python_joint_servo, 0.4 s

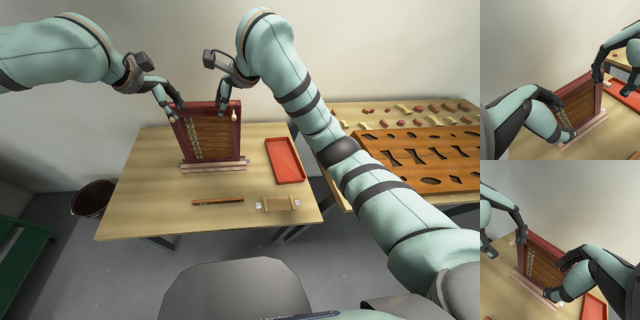R joints 72 22 -24 103 96 -134 117, 519 1 1082, -13 38 -92, 99 4 -12, 41, tips 13 12 105, 18 66 106, 3 67 105. L joints 103 71 -79 110 107 -64 88, 520 111 1080, -15 -40 -90, -99 8 13, 42, tips 13 -12 104, 18 -66 106, 4 -67 106. Torso joints 228. Base. Camera 148 -8 1343, 59 -8 -80, -11 -99 2
right.servo_j([1.265, 0.386, -0.414, 1.793, 1.672, -2.338, 2.043])
right.gripper.move(0.041)
right.move_thumb(0.013, 0.012, 0.105)
right.move_index(0.018, 0.066, 0.106)
right.move_middle(0.003, 0.067, 0.105)
left.servo_j([1.793, 1.247, -1.373, 1.927, 1.871, -1.120, 1.544])
left.gripper.move(0.042)
left.move_thumb(0.013, -0.012, 0.104)
left.move_index(0.018, -0.066, 0.106)
left.move_middle(0.004, -0.067, 0.106)
torso.move(0.228)
base.move(0.000, 0.000, 0.000)

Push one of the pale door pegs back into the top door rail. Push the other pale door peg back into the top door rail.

right.servo_j([1.106, 0.401, -0.441, 1.894, 1.808, -2.363, 2.107])
right.gripper.move(0.042)
right.move_thumb(0.012, 0.012, 0.105)
right.move_middle(0.004, 0.067, 0.106)
left.servo_j([1.689, 1.273, -1.406, 1.999, 1.963, -1.107, 1.447])
left.gripper.move(0.041)
left.move_index(0.018, -0.067, 0.105)
left.move_middle(0.004, -0.066, 0.106)
torso.move(0.229)
